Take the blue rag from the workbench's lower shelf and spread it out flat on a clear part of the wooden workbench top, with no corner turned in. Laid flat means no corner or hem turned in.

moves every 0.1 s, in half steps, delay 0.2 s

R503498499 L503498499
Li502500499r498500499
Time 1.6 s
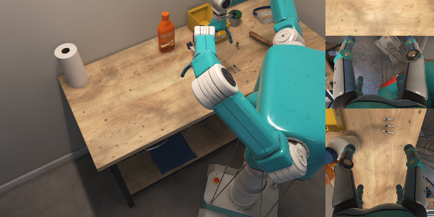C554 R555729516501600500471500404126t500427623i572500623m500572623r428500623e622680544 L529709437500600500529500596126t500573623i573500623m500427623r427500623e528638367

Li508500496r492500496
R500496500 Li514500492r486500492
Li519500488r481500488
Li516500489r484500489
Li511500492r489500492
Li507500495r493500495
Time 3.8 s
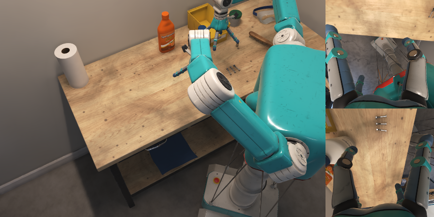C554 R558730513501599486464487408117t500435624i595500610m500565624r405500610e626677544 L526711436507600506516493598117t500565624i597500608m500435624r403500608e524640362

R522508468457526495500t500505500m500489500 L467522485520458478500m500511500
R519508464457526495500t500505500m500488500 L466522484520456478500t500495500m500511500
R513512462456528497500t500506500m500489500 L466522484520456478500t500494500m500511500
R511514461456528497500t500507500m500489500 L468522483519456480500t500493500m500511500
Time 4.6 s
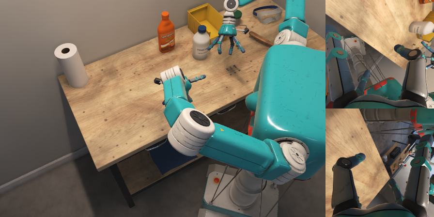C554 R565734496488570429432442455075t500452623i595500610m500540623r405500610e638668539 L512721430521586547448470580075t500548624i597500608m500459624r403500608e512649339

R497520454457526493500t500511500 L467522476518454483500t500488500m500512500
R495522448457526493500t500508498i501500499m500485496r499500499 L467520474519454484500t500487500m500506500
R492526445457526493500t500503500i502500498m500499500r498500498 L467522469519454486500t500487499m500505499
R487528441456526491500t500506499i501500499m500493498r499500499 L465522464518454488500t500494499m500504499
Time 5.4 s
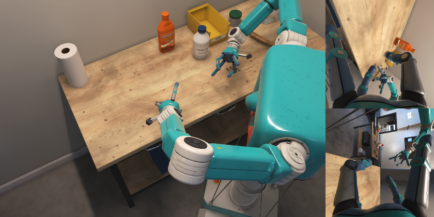C554 R561744473458518411420446526044t500469623i594500610m500527622r406500610e635688544 L496732419495565576405473517033t500526623i596500609m500480622r404500609e511653322

R478540416461526480500 L464522444521454496500t500494498i501500500m500508497r499500500
R479542409465526475500i502500498r498500498 L465520443520452498500t500499500i500500501m500499500r500500501
R482546406469524470500 L467520439522452498500i500500501r500500501e494546452
R486552406476522464500 L470520436522452500500e494566439
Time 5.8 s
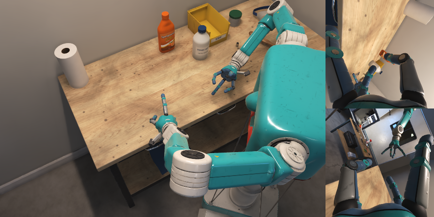C554 R556752457442498418423469555050t500468623i594500610m500531623r406500610e634717542 L487737408470553579405479478028t500522623i596500608m500480623r404500608e510657315

R486558406481520458500 L469518433520452499500e498564445
R485566414487518453500 L470518431520452499500m500498501e500552457
R483574424489516452500 L471516432522452500500i501500499r499500499e500546468
R480580433494514452500 L476516432521452502500e499544476
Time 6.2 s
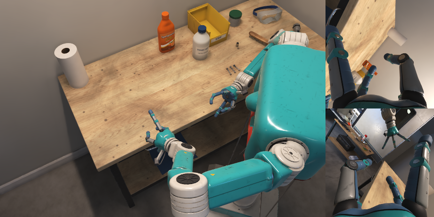C554 R552763436429501430430501571050t500468623i594500611m500531623r406500611e641748523 L479741394443542571419486443029t500522623i595500609m500479623r405500609e510668304

R475582440497512449500 L477514434518456503500e500542485
R468586450497512449500i502500498 L486508460513472501500
R465592458499512450500
R465596470503512450500
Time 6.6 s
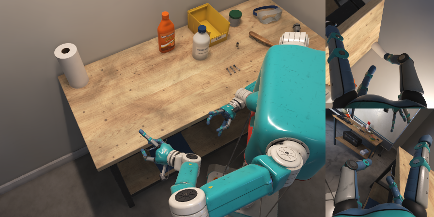C554 R547781421426524437443529577050t500468623i594500611m500531623r406500611e647765494 L473745378421532552444496417030t500522623i595500610m500478623r405500610e510678299

R463600479505514450500
R463598480507516451500i502500498 L500498500
R466588482507516455500
R481554488505510472500
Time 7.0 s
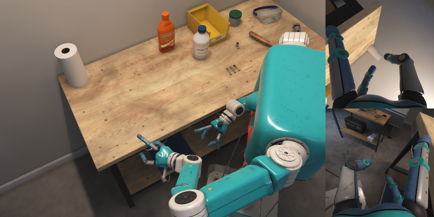C554 R539804414435551444466546582050t500468623i593500612m500531623r406500611e641772472 L473745377418531549448498415030t500522623i595500610m500478623r405500610e510679298

R495516496502504490500i502500498
Ri504500496
hold
R500498500
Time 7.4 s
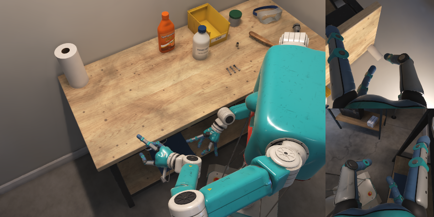C554 R535817412444566451482549586050t500468623i592500612m500531623r406500611e633773461 L472746376419531549448498415030t500522623i595500610m500478623r405500610e510679298

hold
L502496501
hold
L500496500
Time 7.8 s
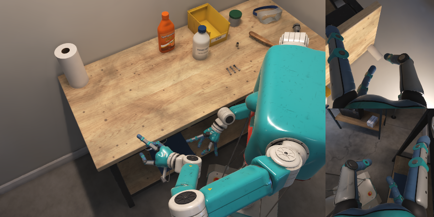C554 R535817412444566451482549586050t500468623i592500612m500531623r406500611e633773461 L472746377419531549448498415030t500522623i595500610m500478623r405500610e510679298

hold
hold
hold
L502498501
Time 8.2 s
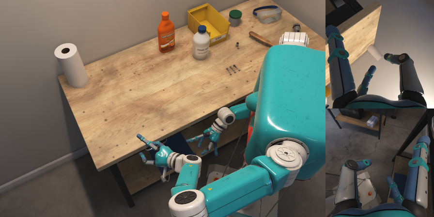C554 R535817412444566451482549586050t500468623i592500612m500531623r406500611e633773461 L472745377419531549448498415030t500522623i595500610m500478623r405500610e510679298

R500504500e497506507 L502504501e503520488
R500512500e497514507 L502514501e506540479
R502520501e499522502 L501522498e509550478
R501526498e501530498 L501526498e509554478
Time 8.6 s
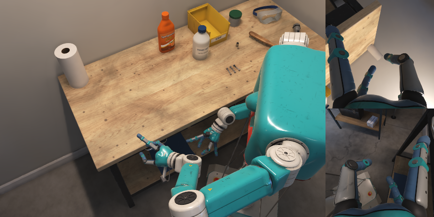C554 R535817412444566451482549586050t500468623i592500612m500531623r406500611e633774461 L472746377419531549448498415030t500522623i595500610m500478623r405500610e510681298

R501534498e498538499 L501532498e508560481
R500540500e498542499 L500540500e507564483
R502546501e500542500 L502548501e506570485
R500548500e497540501 L502548501e505572487
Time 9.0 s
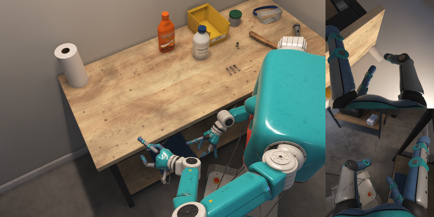C554 R535824412444566451482549586050t500468623i592500612m500531623r406500611e633780461 L472752377418531549448498415030t500522623i595500610m500478623r405500610e512692293

R500542500e497540501 L501542498e505562489
R500540500e498540499 L501540498e504556491
R502540501e500540500 L502540501e503556493
R503536499e500540500 L502536501e503552493
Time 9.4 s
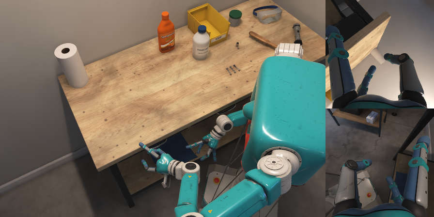C554 R535834412444566451482549586050t500468623i592500612m500531623r406500611e633789462 L472763377419531549448498415030t500522623i595500610m500478623r405500610e513707290

R501536498e500540500 L501536498e503550493
R500540500501500498500e498540499 L500538500e503554493
R500538500e498540499 L502540501e502554494
R502536501e502540501 L502538501e502550494
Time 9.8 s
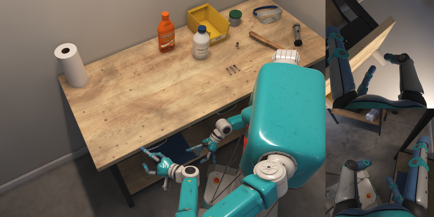C554 R535843412444566451482548586050t500468623i592500612m500531623r406500611e633798462 L472772377419531549448498415030t500522623i595500610m500478623r405500610e514718289

R503538499e502540501 L501538498e502552494
R503538499e500540500 L501538498e502552494
R500538500e500540500 L500538500e502552494
R500536500e500540500 L502536501e502550496
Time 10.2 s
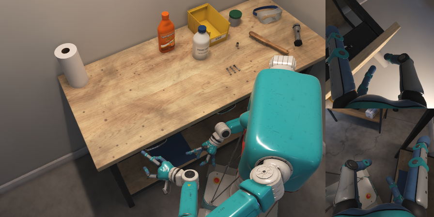C554 R535852412444567451483548586050t500468623i592500612m500531623r406500611e633807462 L472781377419531549448498415030t500522623i595500610m500478623r405500610e514730287

R500538500e500540500 L502538501e502552496
R500538500e500540500 L500540500e502552494
R500536500e500540500 L500538500e502550494
R501534498e501540498 L501534498e502548494
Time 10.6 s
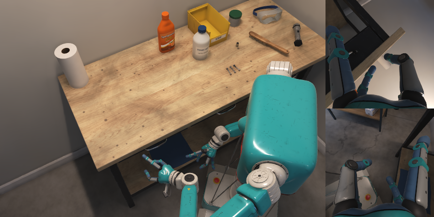C554 R535861412444567451483548586050t500468623i592500612m500531623r406500611e633816462 L472790377419531549448498415030t500522623i595500610m500478623r405500610e515741286

R503538499e500540500 L503538499e502550494
R502538501e500540500 L502538501e500550496
R502540501e500540500 L500538500e500552496
R500540500e500540500 L500540500e502554494
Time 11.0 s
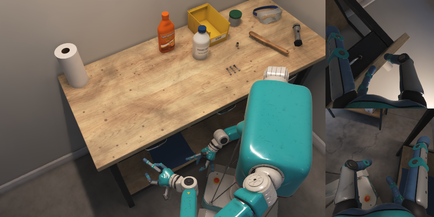C554 R535870411444567451483548586050t500468623i592500612m500531623r406500611e633825461 L472799377419531549448498415030t500522623i595500610m500478623r405500610e515752285

R500538500e500540500 L501540498501500498500e502552496
R500538500e500540500 L500538500e500552496
R500538500e500540500 L500538500e502554496
R501536498e500540500 L502536501e500552496
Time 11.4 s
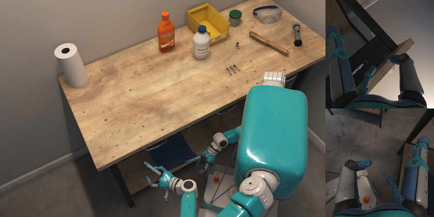C554 R535879412444567451483548586050t500468623i592500612m500531623r406500611e633833461 L472808377419532549448498415030t500522623i595500610m500478623r405500610e515763284

R500538500e500540500 L503538499e500554496
R500540500e500540500 L501538498e502556496
R500538500e500540500 L500538500e502556496
R500536500e500540500 L500536500e502558496
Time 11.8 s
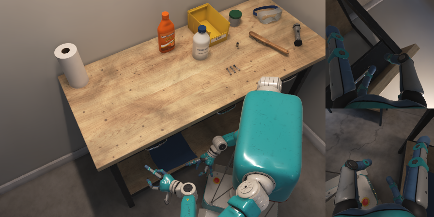C554 R535888412444567451483548586050t500468623i592500612m500531623r406500611e633842461 L472817377419532549448498415030t500522623i595500610m500478623r405500610e516775283

R500534500e501540498 L500532500e502556494
R500528500e503540499 L503528499e500550494
R500518500e503530499 L503518499e502542496
R500512500e500518500 L500510500e506534496
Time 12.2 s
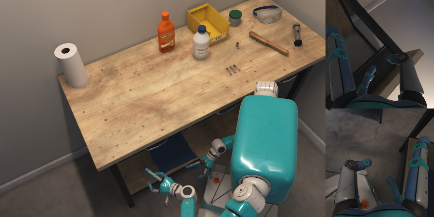C554 R535897412444567451483548586050t500468623i592500612m500531623r406500611e633851461 L472826377419532549448498415030t500522623i595500610m500478623r405500610e516787282

R500504500e500506500 L500502500499500502500e505522498
hold
hold
R500522537499514493500
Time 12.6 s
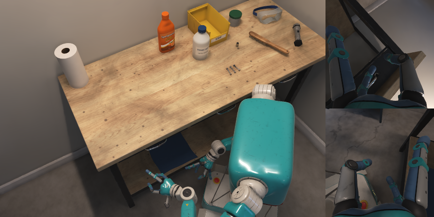C554 R535900412444567451483548586050t500468623i592500612m500531623r406500611e633856461 L472828377419531549448498415030t500522623i595500610m500478623r405500610e517794281

R500544574496528483500
R499554586496532479500
R498554584498534480500
R497554581498534480500
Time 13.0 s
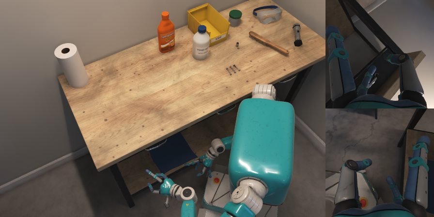C554 R535905420443570456495550586050t500468623i592500612m500531623r406500611e634855461 L472828377419531549448497415030t500522623i595500610m500478623r405500610e517794281

R499552577498534480500
R498552575499534482500
R498554573499536482500e478504495
R497556572499536482500
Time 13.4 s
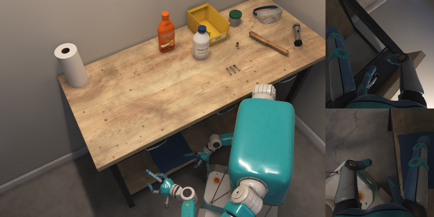C554 R534917438446578468524551583050t500468623i592500612m500531623r406500611e632856459 L472828377419531549448497415030t500522623i595500610m500478623r405500610e517794281

R494560567498536484500
R487570559497536486500
R483574552497532486500
R488546530499520491500
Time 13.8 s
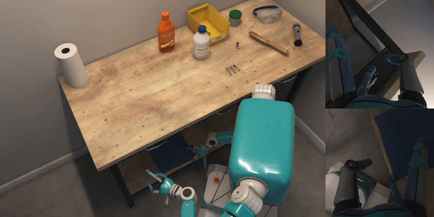C554 R533930454449584481552547571050t500468623i592500612m500531623r406500611e626857459 L472828377419531549448497415030t500522623i595500610m500478623r405500610e517794281

R496514509
hold
hold
hold
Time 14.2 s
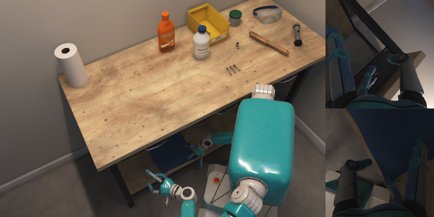C554 R531941461453587488565544562050t500468623i592500612m500531623r406500611e617857458 L472828377419531549448498415030t500522623i595500610m500478623r405500610e517794281

hold
R502496501
hold
hold
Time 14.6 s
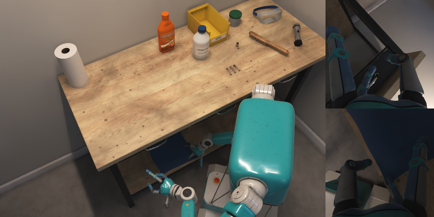C554 R531941461453587488565544562050t500468623i592500612m500531623r406500611e617857458 L472828377419531549448497415030t500522623i595500610m500478623r405500610e517794281

hold
R497520503493496501500
R493538508487494501500
R495534511485494494500
